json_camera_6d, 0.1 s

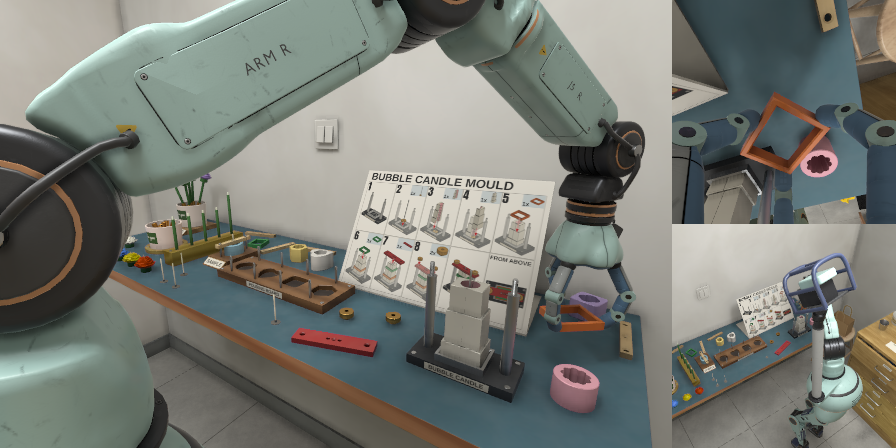R 368 139 570, 2 96 26, 4 26 -96, 63, tips 0 -31 146, 34 20 146, -41 23 146. Base. Camera 1174, -2 -97 -26
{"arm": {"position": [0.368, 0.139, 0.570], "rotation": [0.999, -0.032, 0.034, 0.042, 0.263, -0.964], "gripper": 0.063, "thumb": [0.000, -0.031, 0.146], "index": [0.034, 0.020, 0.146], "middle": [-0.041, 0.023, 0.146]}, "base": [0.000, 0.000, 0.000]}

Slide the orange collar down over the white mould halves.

{"arm": {"position": [0.349, 0.106, 0.570], "rotation": [0.907, -0.128, 0.401, 0.421, 0.233, -0.877], "gripper": 0.048, "thumb": [0.000, -0.012, 0.138], "index": [0.007, 0.006, 0.136], "middle": [-0.012, 0.007, 0.137]}, "base": [0.000, 0.000, 0.000]}
